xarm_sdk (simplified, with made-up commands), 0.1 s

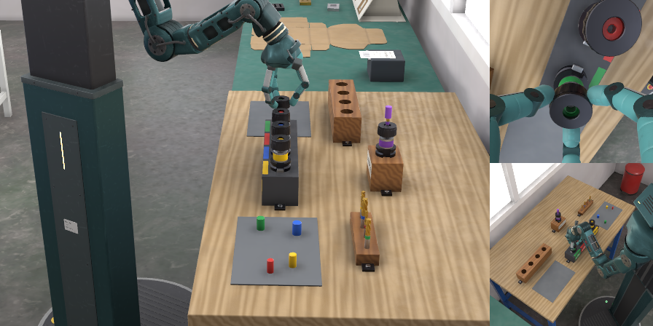R 155 -425 143, 0 0 -100, -39 92 0, 38, tips 0 -28 152, 23 13 151, -23 13 152. Base. Camera -1470 -1361 849, 76 49 -42, 54 -84 -1
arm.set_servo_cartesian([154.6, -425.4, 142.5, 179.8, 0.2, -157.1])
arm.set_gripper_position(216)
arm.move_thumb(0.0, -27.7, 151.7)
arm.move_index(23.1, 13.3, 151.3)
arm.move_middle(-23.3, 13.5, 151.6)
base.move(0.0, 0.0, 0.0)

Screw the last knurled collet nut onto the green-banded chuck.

arm.set_servo_cartesian([154.5, -425.5, 142.4, 179.6, -0.2, -154.1])
arm.set_gripper_position(220)
arm.move_thumb(0.0, -28.7, 151.7)
arm.move_index(24.1, 13.3, 151.3)
arm.move_middle(-24.3, 13.5, 151.6)
base.move(0.1, 0.0, 0.0)
